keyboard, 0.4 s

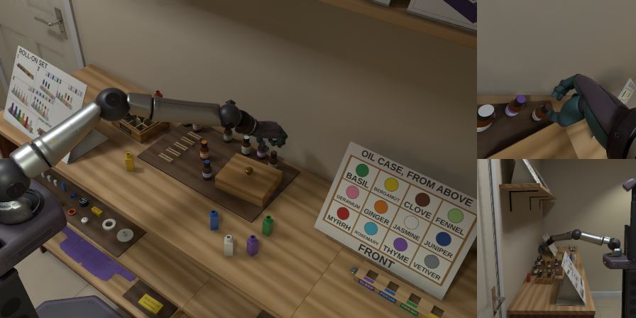R 134 1088 1278, 24 97 8, 92 -25 30, 29, tips 15 25 124, 24 68 125, 7 68 125, -10 40 66, -22 39 60. Base. Camera 1207, 1 67 74, 100 -2 0

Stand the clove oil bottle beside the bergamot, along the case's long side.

> d2 f28
